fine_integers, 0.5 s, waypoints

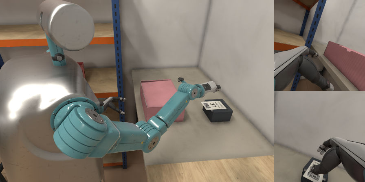R 747 -50 169, 56 38 -73, 82 -36 44, 54, tips 15 12 124, 21 81 125, 4 81 125. L 379 228 28, 84 -37 -41, -46 -88 -14, 96, tips 16 12 123, 21 -104 125, 4 -107 125. Base. Camera 39 -568 664, 41 75 -52, 88 -48 0
74711,-4975,16903,22958,17534,11287,5404,1516,1206,12442,2139,8113,12548,405,8108,12526,37911,22839,2798,24202,-7122,16265,9600,1555,1195,12293,2074,-10414,12474,428,-10670,12487,0,0,0

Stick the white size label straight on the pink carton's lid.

75990,-5397,11487,22957,17534,11287,5400,1525,1163,12445,2136,8132,12549,394,8073,12521,37911,22838,2798,24197,-7127,16296,9600,1544,1205,12289,2077,-10584,12402,365,-10738,12491,-6,1,0
